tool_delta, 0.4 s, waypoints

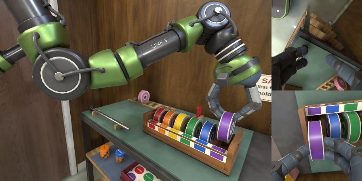R 248 143 334, 11 99 12, -70 -1 72, 19, tips 0 -18 145, 12 18 146, -12 18 146. L -327 112 744, 27 96 1, 27 -9 96, 30, tips 0 24 146, 12 -23 147, -12 -23 147. Base. Camera 1155, 0 24 97, 100 -1 0

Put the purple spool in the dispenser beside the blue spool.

R507500540500500500485t500507498i500494498m500493498 L500500500500500500501t500500500i500500500m500500500 B500500500
